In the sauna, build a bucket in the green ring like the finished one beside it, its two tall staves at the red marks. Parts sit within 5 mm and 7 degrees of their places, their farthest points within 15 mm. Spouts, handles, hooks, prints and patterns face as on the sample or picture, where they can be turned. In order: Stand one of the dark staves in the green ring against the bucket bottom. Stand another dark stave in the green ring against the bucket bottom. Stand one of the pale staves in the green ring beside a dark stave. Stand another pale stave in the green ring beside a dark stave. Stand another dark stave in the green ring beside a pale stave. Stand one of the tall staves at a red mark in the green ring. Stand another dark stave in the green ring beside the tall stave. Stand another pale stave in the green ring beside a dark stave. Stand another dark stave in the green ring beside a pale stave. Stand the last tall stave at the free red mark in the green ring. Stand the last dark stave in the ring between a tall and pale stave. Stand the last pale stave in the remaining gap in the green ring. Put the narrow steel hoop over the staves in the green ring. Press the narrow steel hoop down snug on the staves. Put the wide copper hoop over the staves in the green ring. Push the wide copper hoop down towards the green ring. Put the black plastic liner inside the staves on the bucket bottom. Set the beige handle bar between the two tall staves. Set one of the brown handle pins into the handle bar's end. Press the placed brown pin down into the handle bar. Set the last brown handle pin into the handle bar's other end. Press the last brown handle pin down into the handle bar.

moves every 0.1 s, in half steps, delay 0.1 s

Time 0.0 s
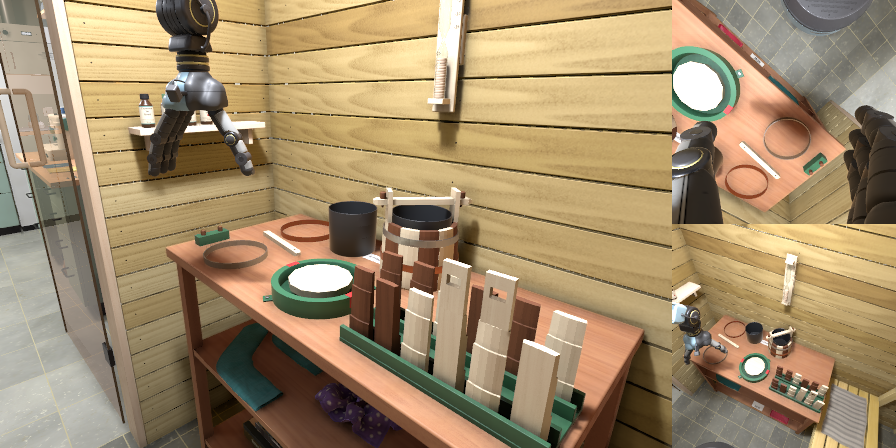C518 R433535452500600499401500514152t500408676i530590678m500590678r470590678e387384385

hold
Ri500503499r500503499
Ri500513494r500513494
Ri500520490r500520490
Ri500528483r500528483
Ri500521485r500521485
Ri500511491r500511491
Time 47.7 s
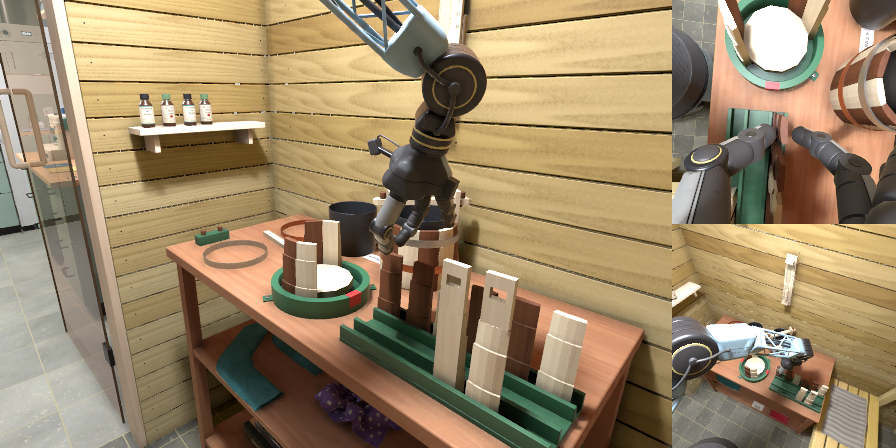C518 R526562414481594529571492570018t500478675i530625657m500519678r470624657e444431385

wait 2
R497518504
R499536506500498500500
R499546504
R502540500
R498526498
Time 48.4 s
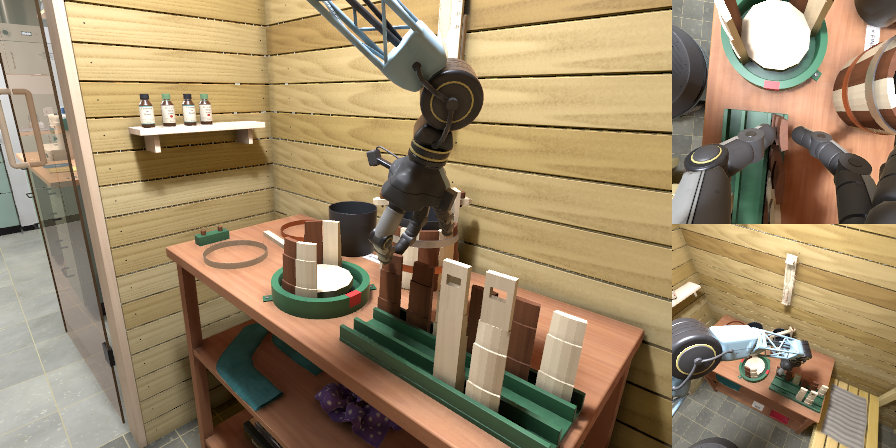C518 R526567415481594529570492571018t500478675i530625657m500519678r470625657e446434386

hold
hold
hold
hold
Rt500501500m500499500
Rt500504500m500495500
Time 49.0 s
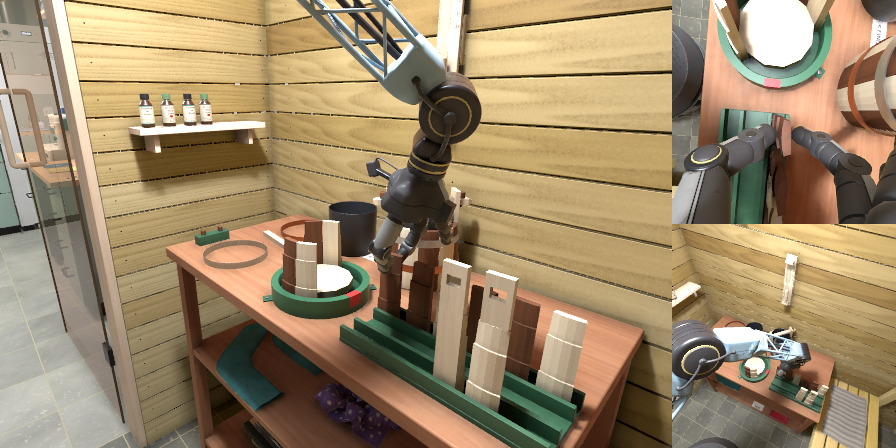C518 R526571414481594529570492571018t500478675i530625657m500519678r470625657e447436386

hold
Rt500504500m500495500
Rt500504500m500495500
Rt500504500m500495500
Rt500502499i500499501m500495498r500499501
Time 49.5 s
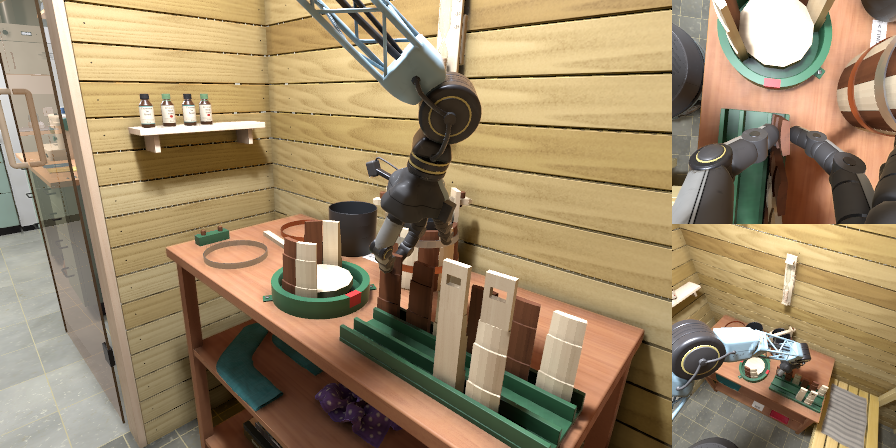C518 R526571414481594529570492571008t500482676i530625657m500514678r470625657e447436386

Rt500507497i500495504m500487494r500494505
Rt500512495i500493506m500480490r500493506
Rt500513494i500493506m500480490r500492506
R500496500t500514494i500492506m500480490r500492506
R500478500i500492506m500480491r500492506e492492503
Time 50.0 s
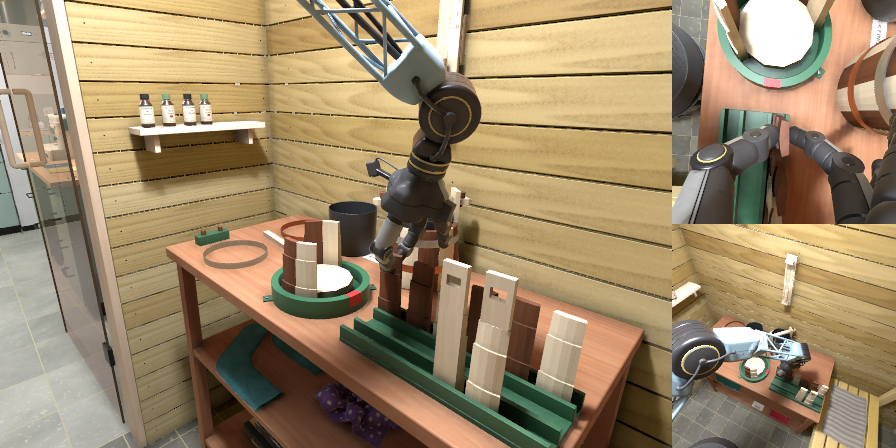C518 R526571414481594529570492571005t500484675i530618663m500512677r470617663e447436386

R500456502500504500500i500492506r500492505e480478501
R495438509500522500500i500492505r500492505e463460503
R487436521500544500500i500492505r500492505
R481454536500572500500r500492505
R476478543500590500500i500494503r500492505
